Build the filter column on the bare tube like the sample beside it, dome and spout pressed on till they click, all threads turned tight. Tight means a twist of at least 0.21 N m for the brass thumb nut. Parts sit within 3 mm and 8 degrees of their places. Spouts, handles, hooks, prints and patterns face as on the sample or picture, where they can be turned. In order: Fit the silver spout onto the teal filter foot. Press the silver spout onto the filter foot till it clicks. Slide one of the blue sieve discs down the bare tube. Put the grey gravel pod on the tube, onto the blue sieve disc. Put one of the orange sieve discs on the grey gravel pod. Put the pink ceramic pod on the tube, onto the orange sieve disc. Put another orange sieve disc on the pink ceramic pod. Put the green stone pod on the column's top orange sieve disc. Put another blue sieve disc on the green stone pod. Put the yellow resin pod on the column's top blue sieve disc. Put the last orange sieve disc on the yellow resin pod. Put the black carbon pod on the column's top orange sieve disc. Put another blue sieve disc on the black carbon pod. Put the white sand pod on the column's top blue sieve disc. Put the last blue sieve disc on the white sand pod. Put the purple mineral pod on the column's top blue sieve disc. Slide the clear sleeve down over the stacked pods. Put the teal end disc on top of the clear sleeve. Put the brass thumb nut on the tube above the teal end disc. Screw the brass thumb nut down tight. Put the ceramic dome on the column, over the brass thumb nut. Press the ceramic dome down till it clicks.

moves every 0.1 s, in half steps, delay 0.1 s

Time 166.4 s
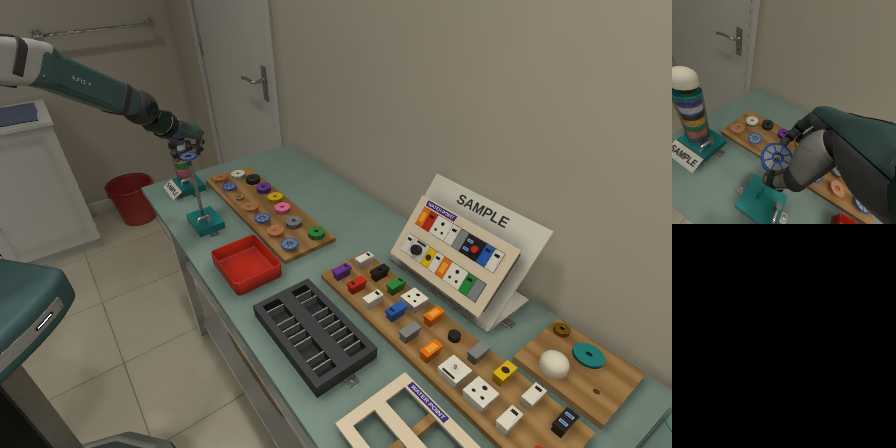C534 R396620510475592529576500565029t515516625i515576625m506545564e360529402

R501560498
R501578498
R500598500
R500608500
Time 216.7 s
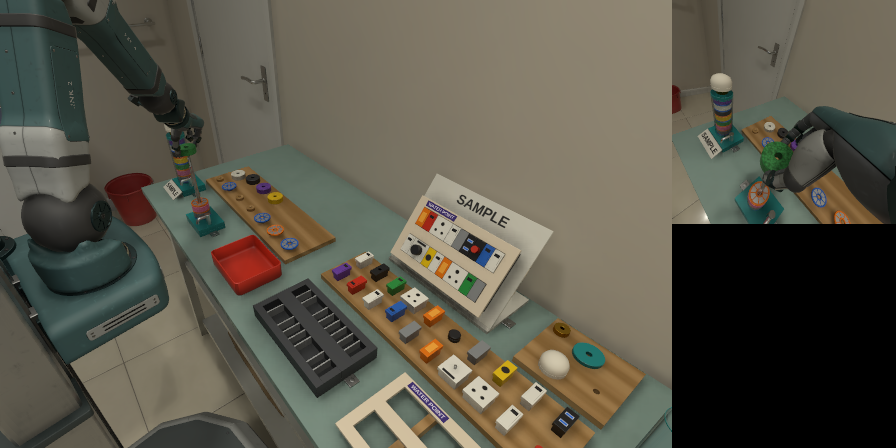C534 R396613510467592520553500585028t515517624i515575625m506545563e396503412

R500520500
R499532502
R499542502
R500554500
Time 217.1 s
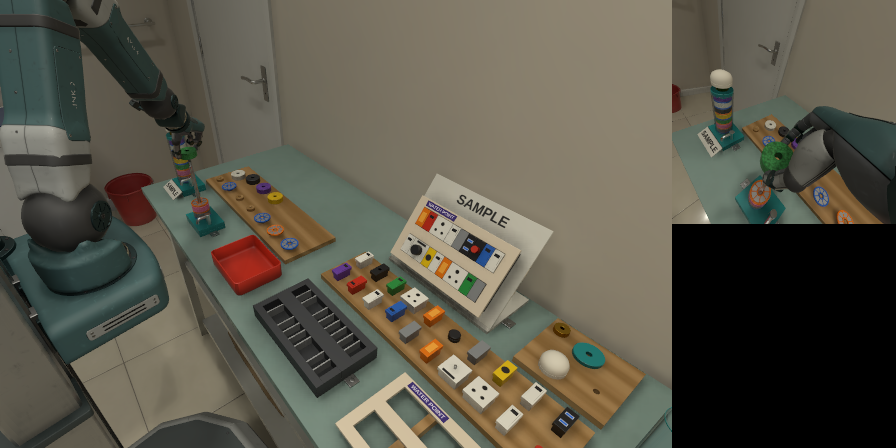C534 R396618511467592520553500585028t515517624i515575625m506545563e397505417

R501562498
R500580500
R500598500
R502608501
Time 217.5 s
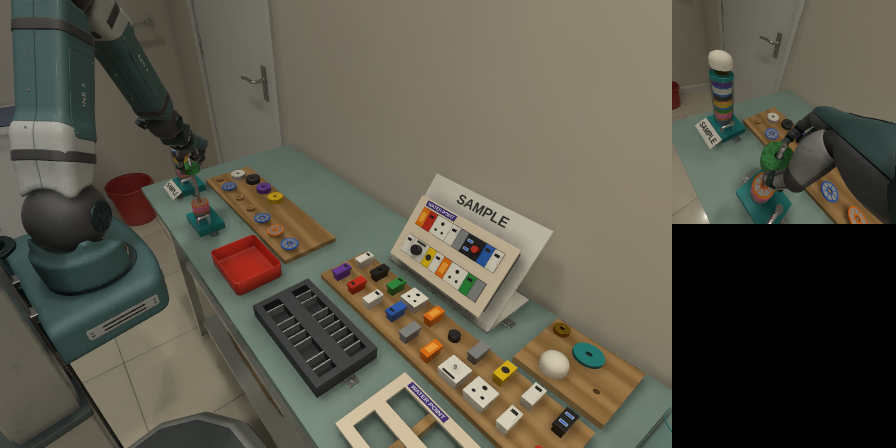C534 R396630511467592520553500585028t515517624i515576625m506545563e397509425

R502602501
R501578498
R501550498t500506499i501494499
R501522498t500502500i500498500
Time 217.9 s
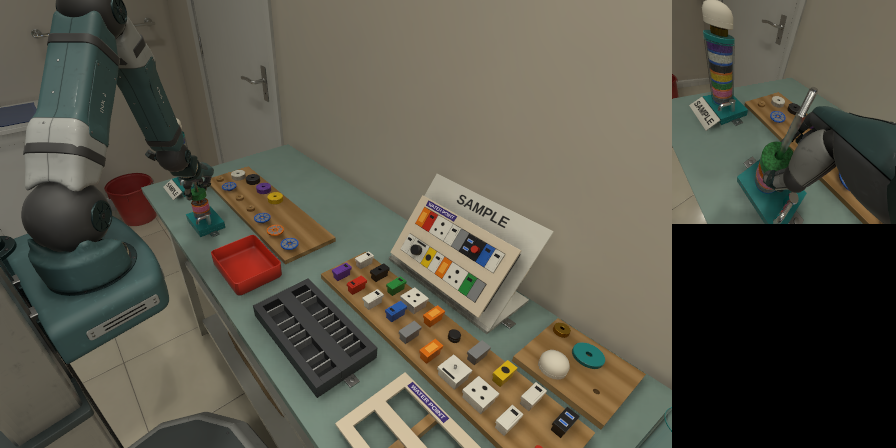C534 R396651511467592520553501585028t515517624i515576625m506545563e399521441

Rt500499500i500501500
R502500501t500497500i500503500
R502500501t500496500i500504500
hold
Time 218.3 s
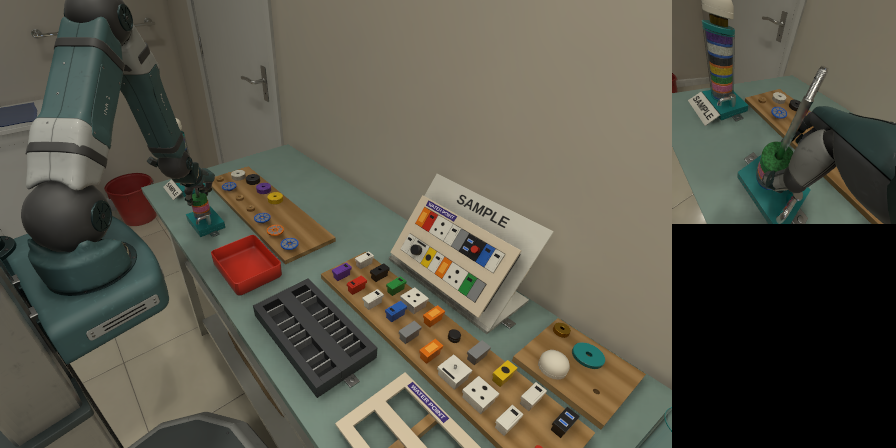C534 R396654511467592520553500585031t515515624i515577625m506545563e399524444

Rm500499503
Ri500501500m500500506
Rm500500506
Rm500500506
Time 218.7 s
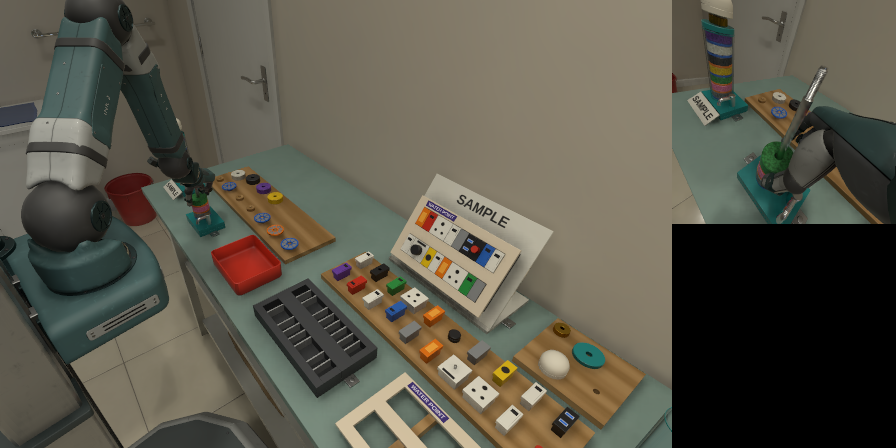C534 R396654511467592520553500585035t515512624i515580625m506544566e399524444

Rm500499505
hold
Rm500500502
R500498500t500498500i500503500
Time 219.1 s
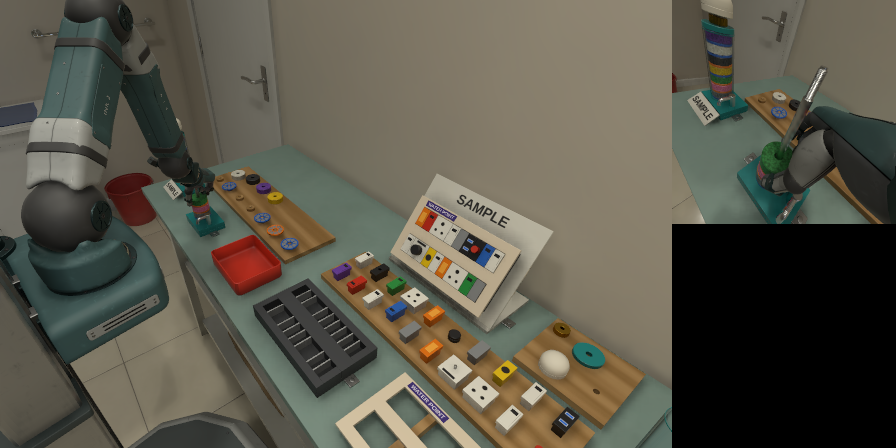C534 R396654511467592520553500585035t515512624i515581625m506543573e399524444

R500490500
R504482500m500500501
R525476501500506500500
R550472508500510500500
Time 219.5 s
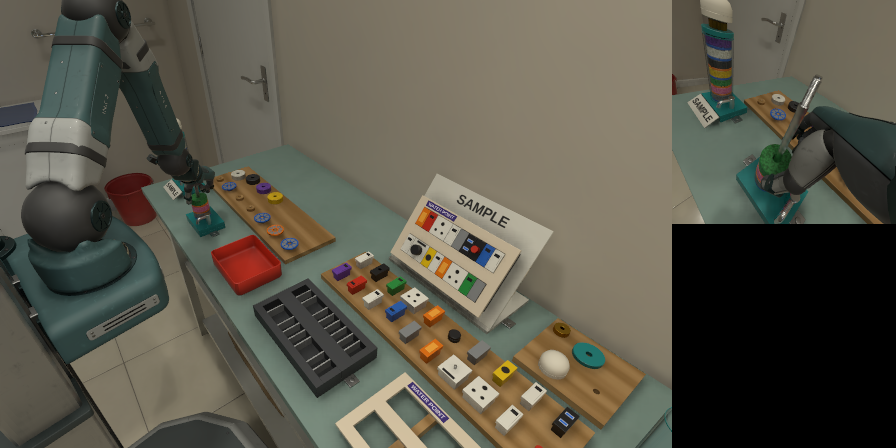C534 R397651511467592520553500585038t515510624i515583625m506543574e399522442

R565474533500514500500
R564482562500512500500
R537496589
R511508602500498500500
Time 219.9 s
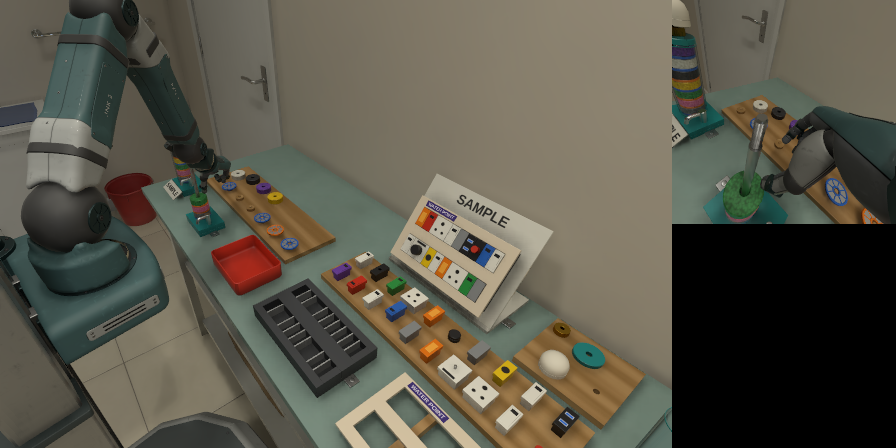C534 R409647522468592523560501580038t515510624i515583625m506543574e404523442

R492522606501494498500
R487534604
R491548597502496501500
R497556588
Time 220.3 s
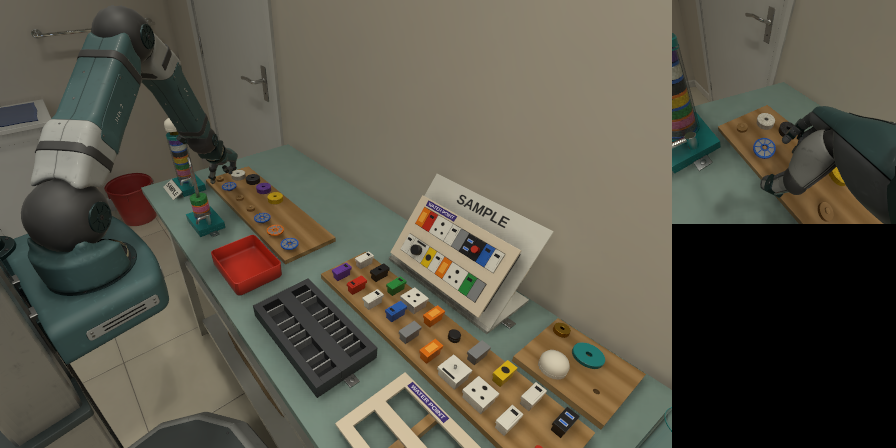C534 R407652541468592522557501582038t515510624i515583625m506543574e403532450

R500552564
R503540537
R503522516
hold
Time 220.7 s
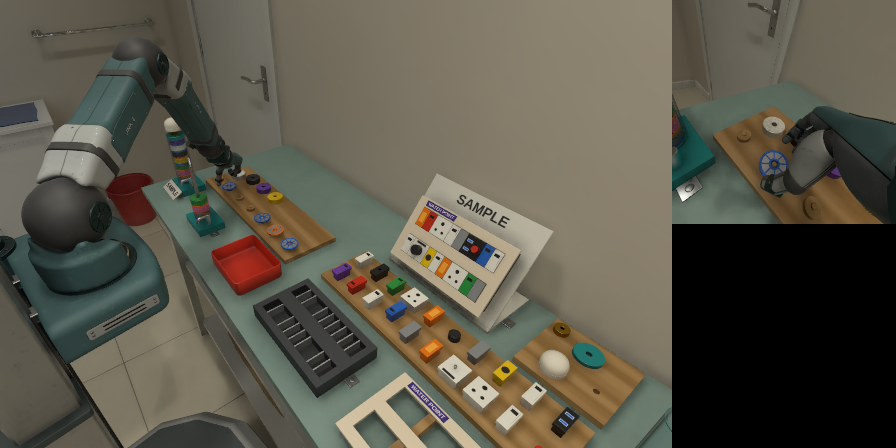C534 R408662553468592522557500582038t515510624i515583625m506543574e404546459

hold
R501500498
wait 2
R500512500
R500524500t500501500i500499500
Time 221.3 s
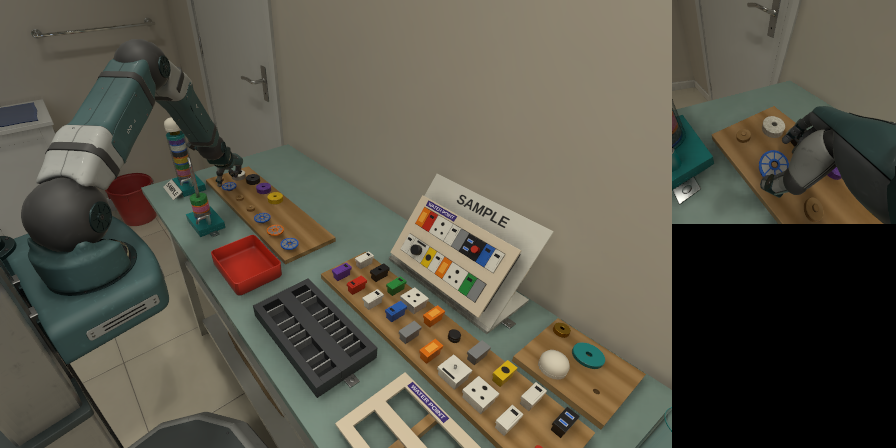C534 R408662553468592522557500582038t515510624i515583625m506543574e404547460

R500530500t501505500i501495500m500500499
R501524498t500503500i500497500m500500499
R501514498t500504500i500496500
Rt499500500i500501500m500500501
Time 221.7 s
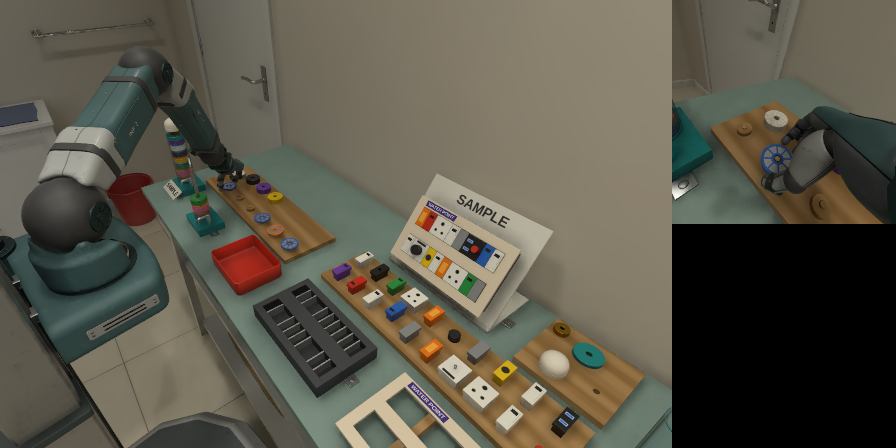C534 R408667553468592522557500582033t515513624i515580625m506543574e404551461

Rt500499500i500501500m500500501
Rt500504500i500495500
Ri500495500
Rt500505500i500495500
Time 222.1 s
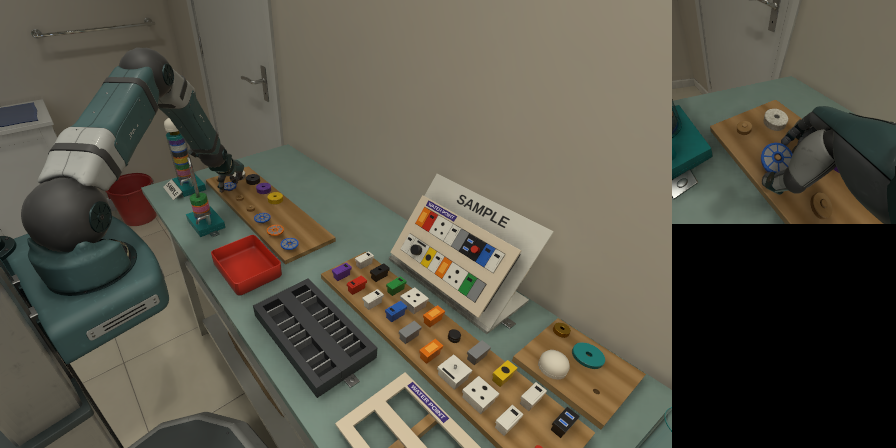C534 R408668553468592522557500582030t515515624i515578625m506543575e404552461

Rt500502500i500498500
Rt501505499i501494499m500500497
Rt501506499
Rt501507499i501493499m500500497
Rm500500497
Rm500500497
Rm500500497
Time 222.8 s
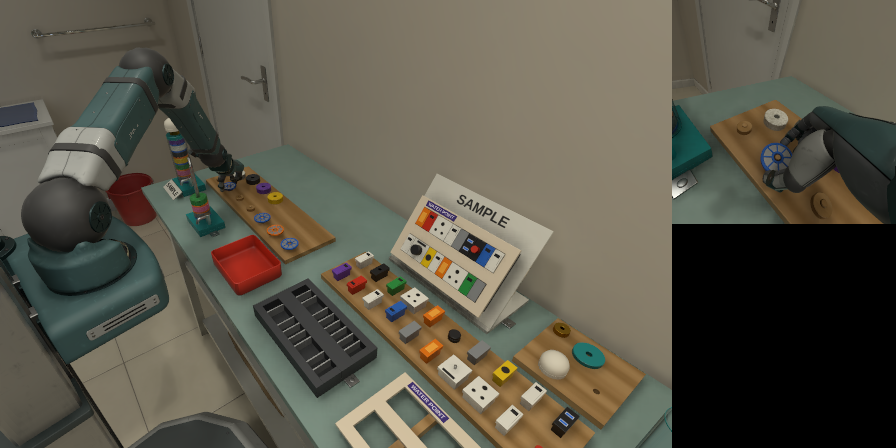C534 R408668553468592522557500582028t515517624i515576625m506544571e404552461

Rm500500497
hold
R500490500m500500497
R501476498
R498450495
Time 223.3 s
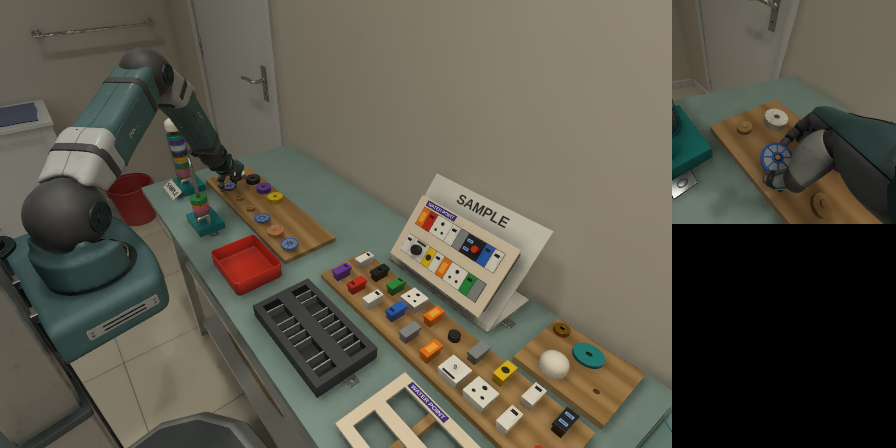C534 R408667553468592522557500582028t515517624i515576625m506544566e404551461

R496426488500498500500
R490406475
R484396462
R480396452498498499500
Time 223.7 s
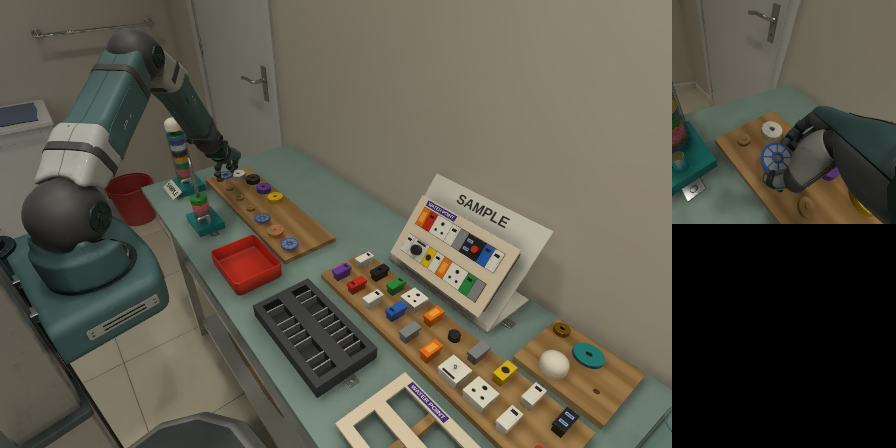C534 R407653551468592522556500583028t515517624i515576625m506544565e403540456

R476400444498496499500
R474406439498496499500
R470410431500496500500
R469416424500496500500
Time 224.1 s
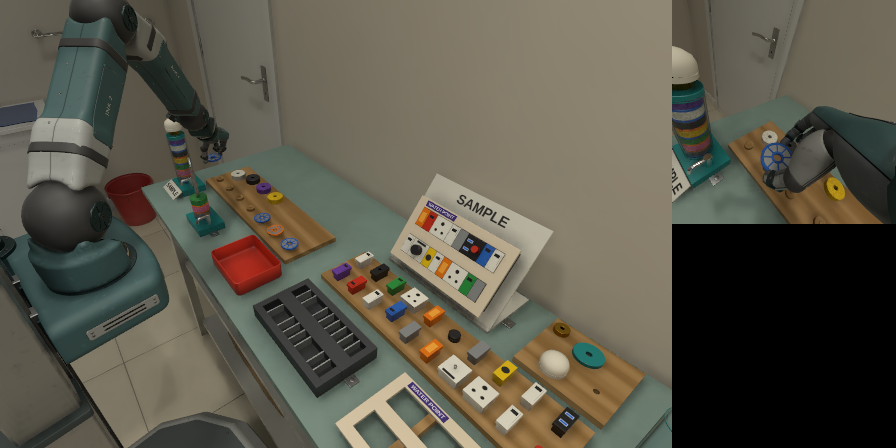C534 R402630538468592522554500584028t515517624i515576625m506544565e399518437

R469424418498496499500
R476438410498496499500
R484456406
R491482422
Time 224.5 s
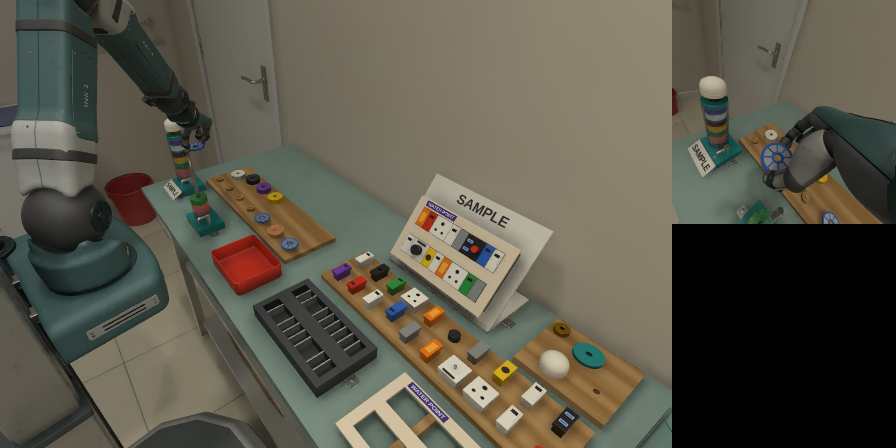C534 R397617523467592521552499585028t515517624i515576625m506544565e397508423

R497504445
R502510473
hold
hold
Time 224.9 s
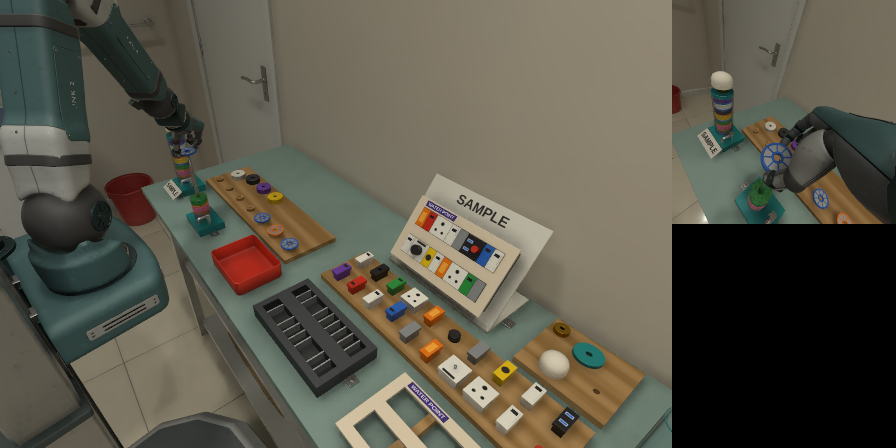C534 R396615510467592521552499585028t515517624i515576625m506544565e396504413

hold
R500508500499500502500
R500516500
R500530500
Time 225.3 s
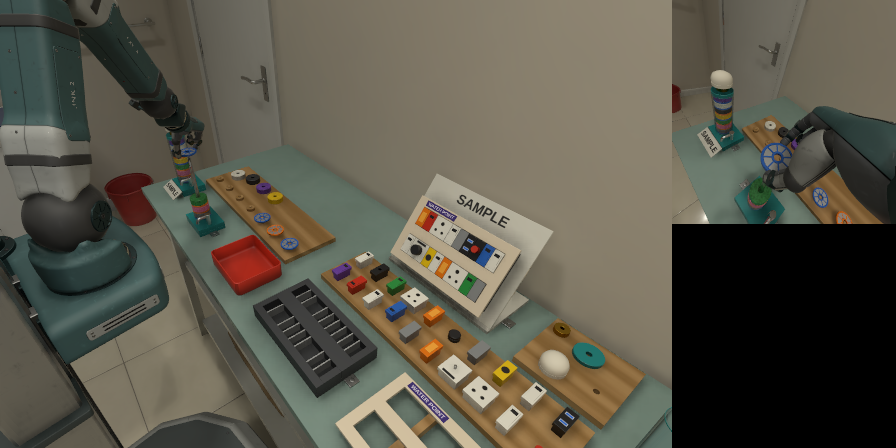C534 R396616510467592520552500585028t515517624i515576625m506544565e397504415

R500540500500500500500
R500548500
R500554500
R501570498
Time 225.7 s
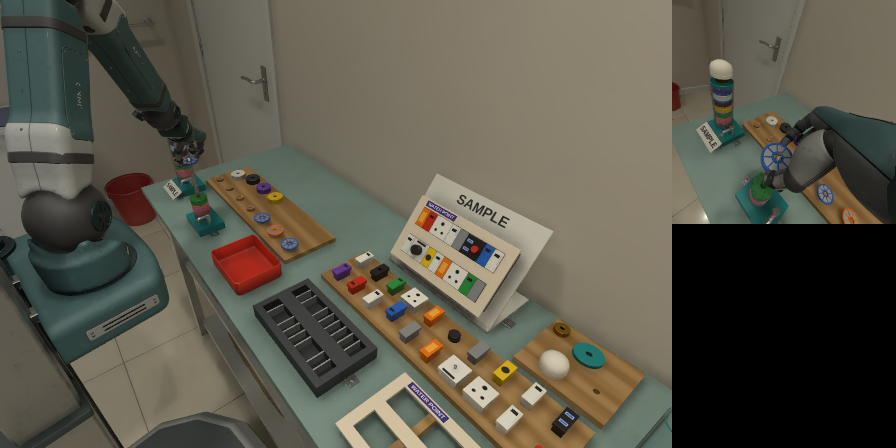C534 R396625510467592520552500585028t515517624i515576625m506544565e397508422

R503588499
R502596501
R500590500
R501568498
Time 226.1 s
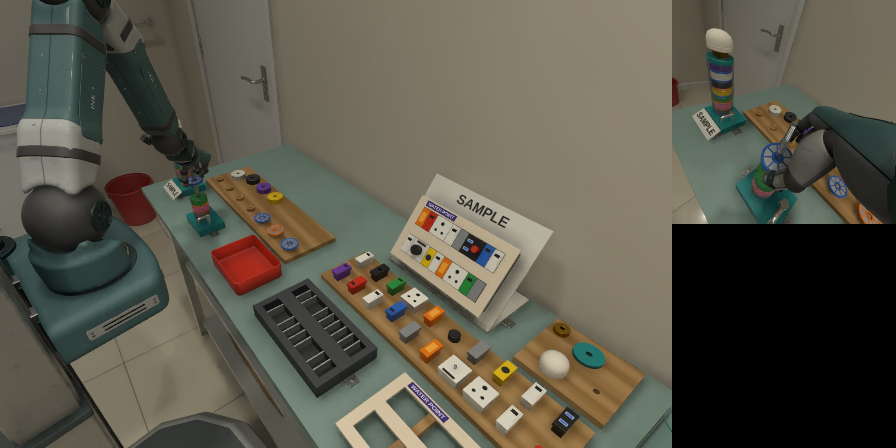C534 R396643511467592520552500585028t515517624i515576625m506544565e398518437

R501544498t500505500i500495500m500501500
R503520499t500502500i500498500
R502506501t500499500i500501500m500499500
Rt500497500i500503500m500499500
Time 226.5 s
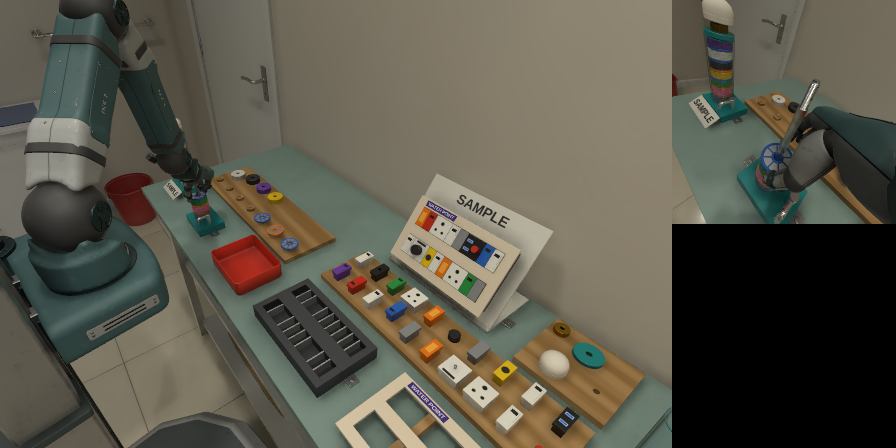C534 R396651510467592520552500585029t515516624i515576625m506544565e399522442

Rt500496500i500504500
hold
Rm500500504
Rm500500506
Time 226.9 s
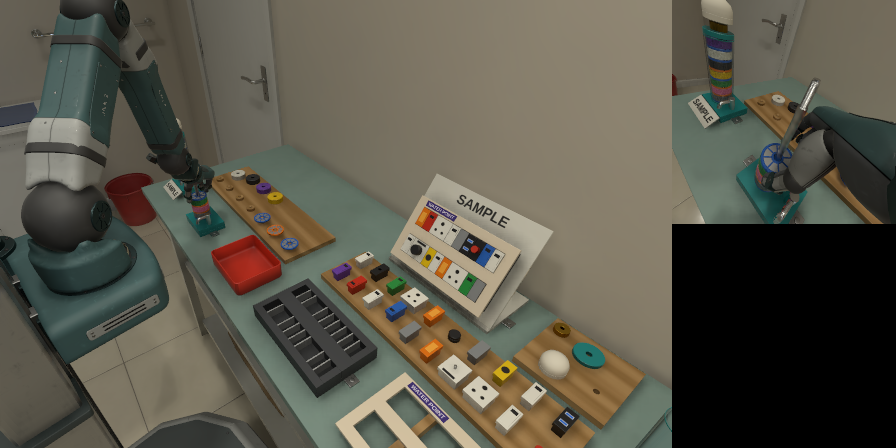C534 R396651511467592520552500585034t515513624i515580625m506543565e399522442

Rm500500506
Rm500500505
Ri500501500
Rm500500502
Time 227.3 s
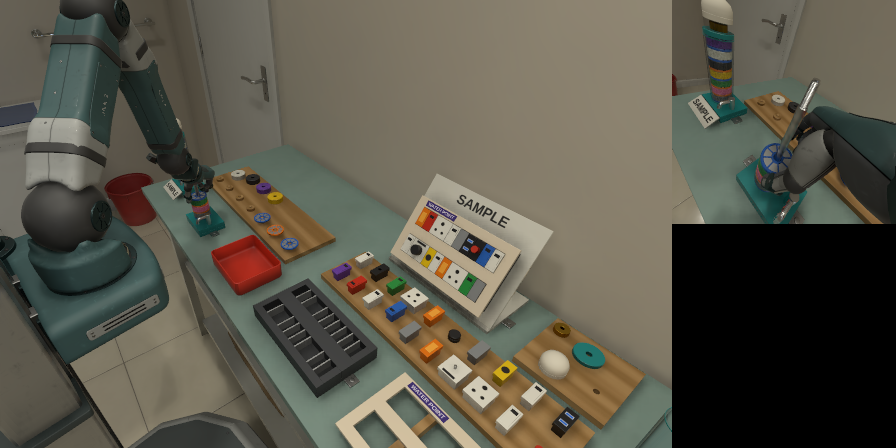C534 R396651511467592520552500585035t515512624i515581625m506543572e399522442

hold
Rt500498500i500502500
R500492500
R503482499
R521476501500506500500
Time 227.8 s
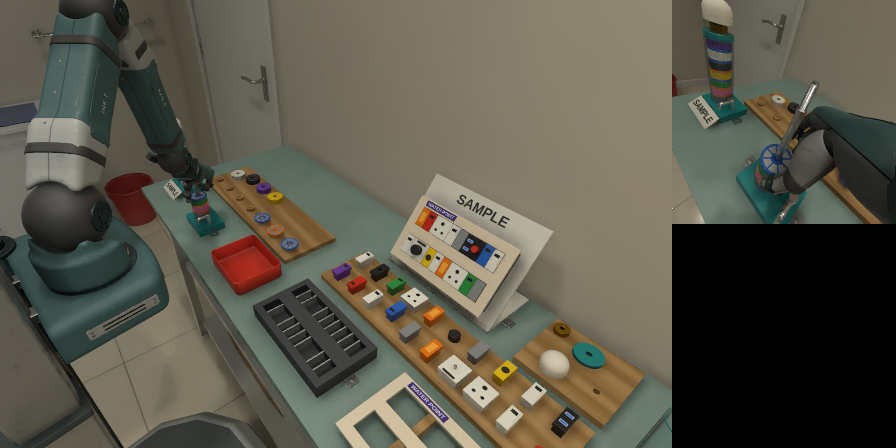C534 R396650511467592521552500585037t515511624i515583625m506543574e399521441

R543478505500510500500
R570486513500516500500
R588498522500518500500m500501501
R594510533500518500500
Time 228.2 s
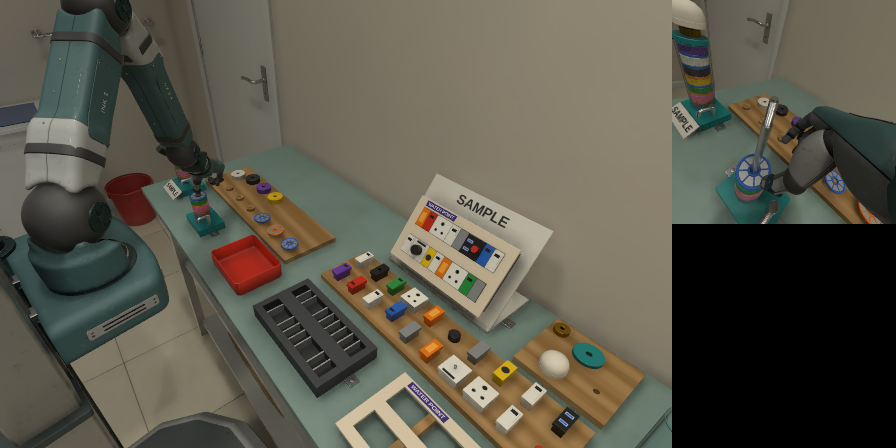C534 R406646512469592523559500581037t515510624i515583625m506543574e402519438

R592520539500518500500
R588528544500516500500
R587534547500514500500
R586536549501512498500
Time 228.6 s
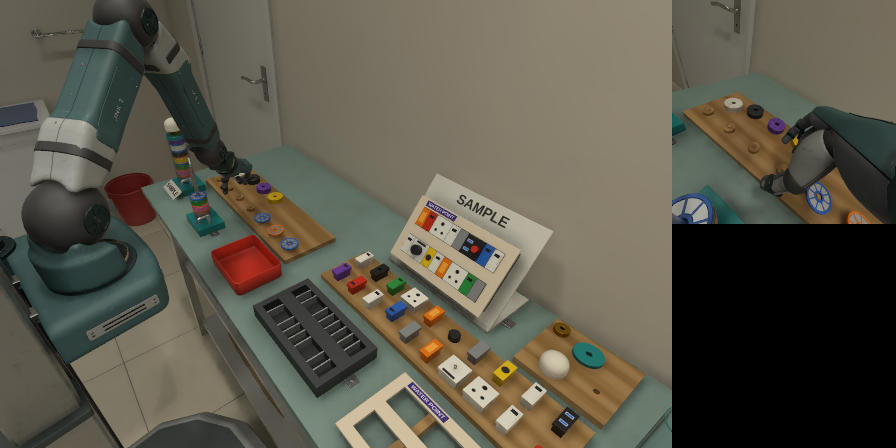C534 R427652522472592527569501572038t515510624i515583625m506544575e412527445

R585536547501512498500
R585536542501512498500
R580534538500512500500
R564528528500510500500
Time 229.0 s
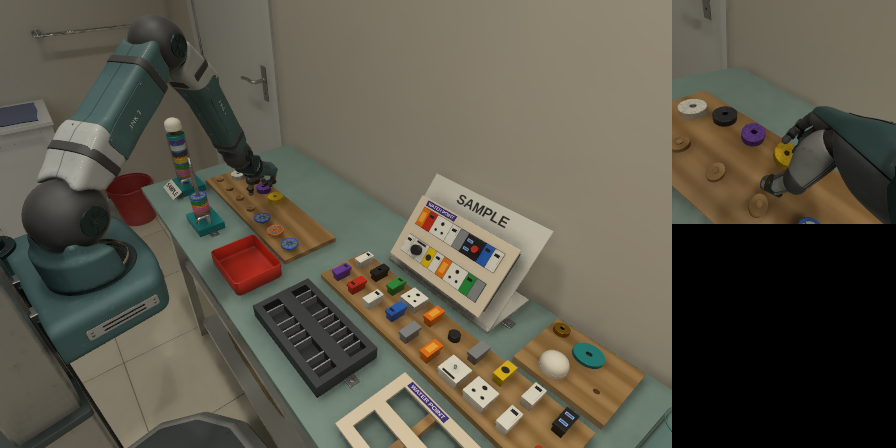C534 R442658531474592528574500567038t515510624i515583625m506544575e418535449

R543520516
R521510506
hold
hold
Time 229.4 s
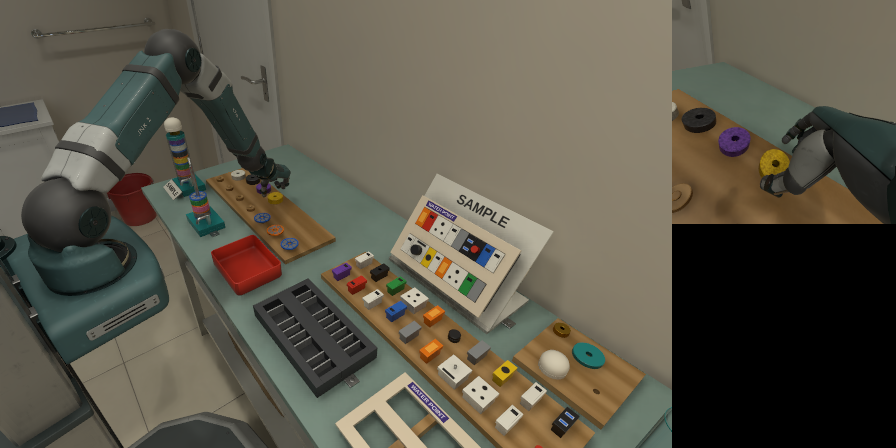C534 R449662534475592529577501564038t515510624i515583625m506544575e423542452

hold
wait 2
R501514498
R501528498
R500532500502500501500t500505500i500495500m500500499
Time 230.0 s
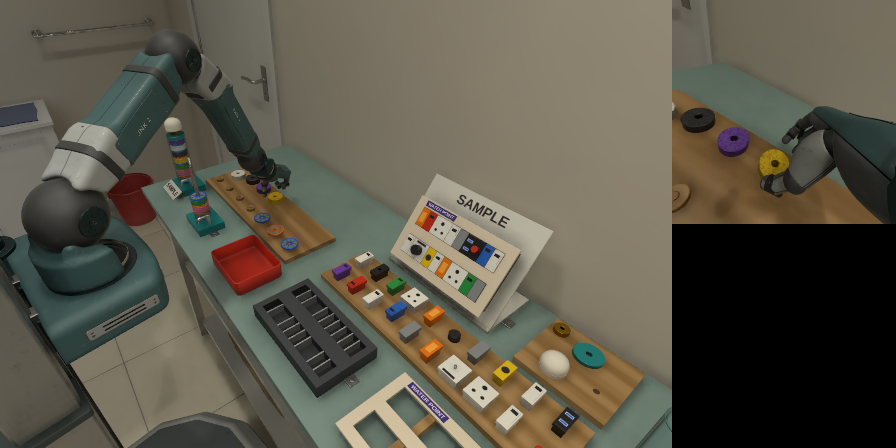C534 R449663534475592529577500564038t515510624i515583625m506544575e423543452

R499524502t500503500i500497500
R500514500t500504500i500496500
R501504498500500500500t500501500i500501500
Ri500501500m500500501
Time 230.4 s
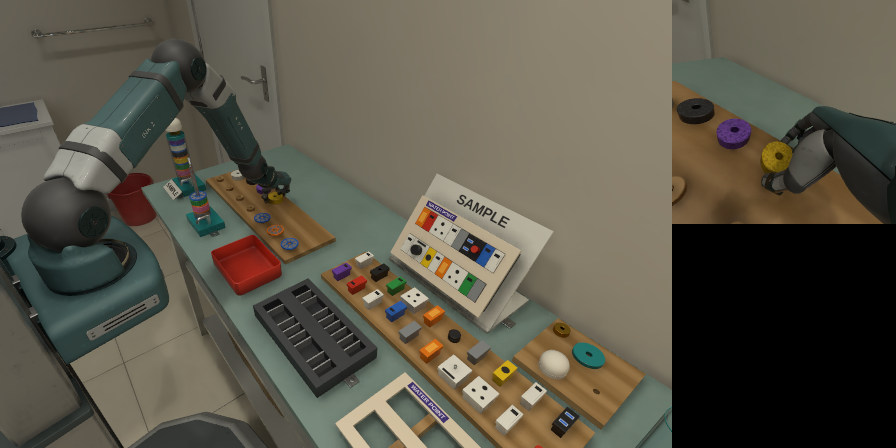C534 R449668534475592530577500564033t515513624i515580625m506544574e424547454

Rt500504500i500495500
R500500500i500495500
Rt500505500i500495500
Rt500503500i500498500m500500499
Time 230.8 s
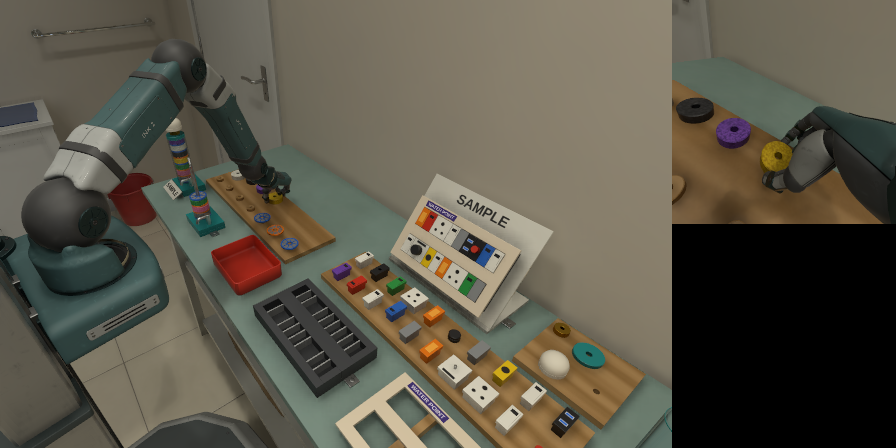C534 R449668534475592530577500564030t515515624i515577625m506544575e424546454

Rt500507499i501494499m500500497
Rt500507499i501492499
Rt500509499i501491499m500500497
Rm500500497
Rm500500497
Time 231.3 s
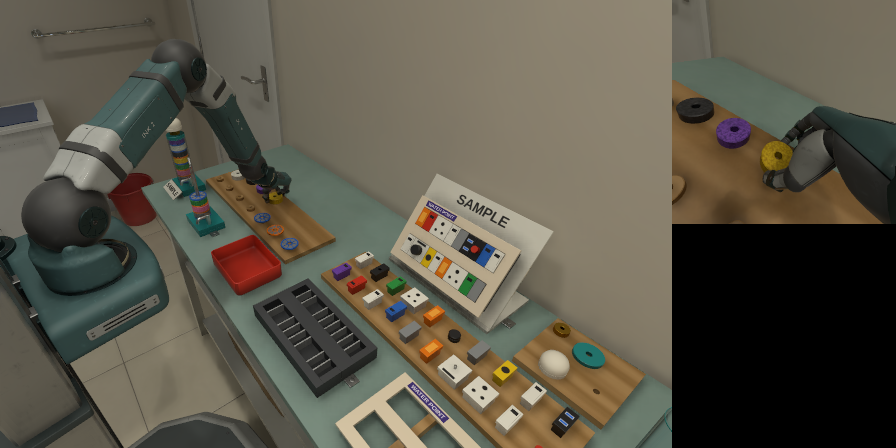C534 R449668534475592530577500564028t515517624i515576625m506544571e424547454

Rm500500497
hold
Rm500500497
R500492500
R498482499m500500497
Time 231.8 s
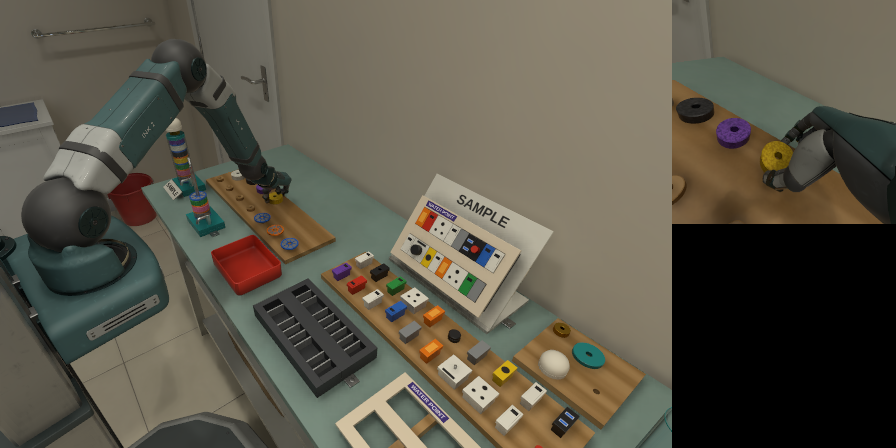C534 R449668534475592530577500564028t515517624i515576625m506544567e424547454

R486460493500498500500
R467438486500496500500m500501497
R447424476500492500500
R434420471500490500500
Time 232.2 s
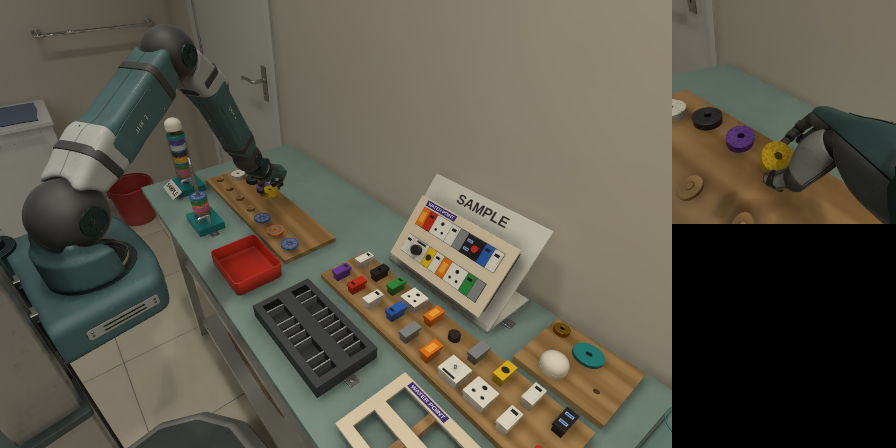C534 R443657531474592529575500566029t515517624i515576625m506545563e420536449

R428418469500490500500
R428418471500488500500
R431414472498488499500
R433412473497490501500
